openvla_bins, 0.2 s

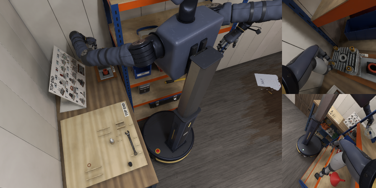R 608 -314 1254, 3 55 83, -88 41 -24, 96, tips 15 -12 123, 21 106 124, 4 106 125, -13 107 122, -28 104 102. L -360 -340 1375, 4 55 84, -49 74 -46, 2, tips 16 -32 124, 17 -54 126, 6 -44 63, -10 -42 56, -22 -42 51. Base. Camera 1135, -4 -55 -83

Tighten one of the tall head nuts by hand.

128 128 128 128 128 128 255 128 128 128 128 128 128 128 128 128 128 128 128 128 128 128 128 128 128 128 133 135 0 128 128 128 128 128 128 128 128 128 128 128 128 128 128 128 128 128 128
